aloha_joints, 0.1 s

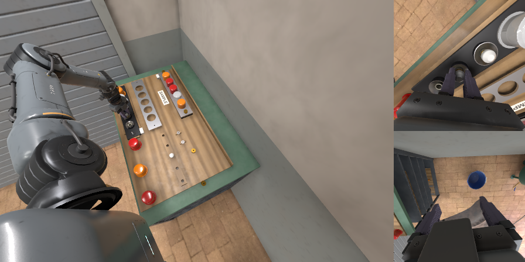R joints -35 132 16 130 -49 10 153, 363 -335 266, 0 0 -100, 0 -100 0, 94. L joints 35 96 -98 71 -30 22 19, 138 762 59, 0 -1 -100, 85 52 -1, 23. Torso joints 594. Base. Head 55 61. Camera 197 54 830, 27 40 -87, 82 -57 0
[0.611, 1.671, -1.705, 1.234, -0.520, 0.388, 0.328, 0.24, -0.618, 2.296, 0.286, 2.273, -0.862, 0.166, 2.668, 1.00, 0.594, 0.000, 0.000, 0.000, 0.968, 1.065]

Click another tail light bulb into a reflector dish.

[0.611, 1.683, -1.695, 1.248, -0.528, 0.372, 0.323, 0.00, -0.612, 2.297, 0.287, 2.274, -0.864, 0.171, 2.669, 1.00, 0.593, 0.000, 0.000, 0.000, 0.968, 1.065]
